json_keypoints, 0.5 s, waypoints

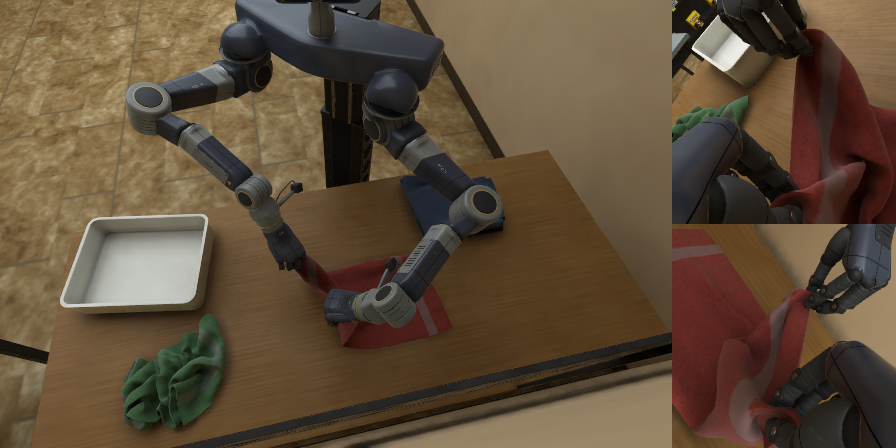R 422 117 180, 0 0 -100, 40 92 0, 0, tips 18 44 123, 23 59 127, 4 52 125, -13 47 122, -28 49 110. L 486 299 176, 0 0 -100, -16 99 0, 2, tips 13 -36 125, 19 -53 126, 4 -52 126, -13 -47 122, -28 -49 110. Base. Camera 726 426 1079, -44 -25 -86, -48 88 -1
{"right": {"points": [421.7, 117.4, 299.6, 418.2, 108.3, 179.6, 426.1, 126.6, 179.6], "thumb": [17.9, 43.8, 122.9], "index": [22.5, 59.3, 127.1], "middle": [3.7, 52.5, 125.4], "ring": [-12.5, 47.0, 121.9], "little": [-27.6, 48.9, 109.5]}, "left": {"points": [486.2, 298.5, 295.9, 484.3, 309.6, 175.9, 487.8, 287.9, 175.9], "thumb": [12.5, -35.9, 125.0], "index": [18.8, -53.5, 126.3], "middle": [3.9, -52.5, 125.8], "ring": [-12.6, -47.3, 121.9], "little": [-27.9, -49.3, 109.6]}, "base": [0.0, 0.0, 0.000]}

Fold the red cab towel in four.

{"right": {"points": [342.7, 154.7, 356.3, 337.1, 146.0, 236.4, 346.7, 163.6, 236.3], "thumb": [17.0, 58.7, 116.7], "index": [20.2, 41.7, 120.8], "middle": [4.3, 46.5, 121.8], "ring": [-12.6, 47.4, 122.0], "little": [-27.7, 49.3, 109.5]}, "left": {"points": [428.4, 327.8, 353.4, 426.8, 337.9, 233.4, 430.5, 318.3, 233.4], "thumb": [18.0, -63.3, 114.2], "index": [19.3, -38.0, 120.3], "middle": [4.5, -45.2, 122.4], "ring": [-12.6, -47.2, 121.9], "little": [-27.5, -50.1, 109.6]}, "base": [0.0, 0.1, 0.000]}
